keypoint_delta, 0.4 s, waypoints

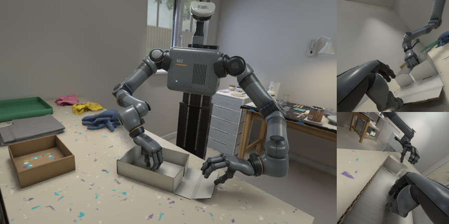R -34 460 708, 6 100 -6, 87 -8 -48, 19, tips 17 28 124, 25 63 125, 6 63 124, -14 63 121. L 181 417 595, -69 72 1, 72 69 7, 55, tips 17 -9 123, 27 -81 125, 6 -81 124, -16 -82 121. Base. Camera 482, 2 31 95, 100 -7 0

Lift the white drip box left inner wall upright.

R491521504509500498501500502t499500501i500501500m500500500r500500500 L446475509525508504525534504t510487500i500496500m500496500r500496500 B500500500
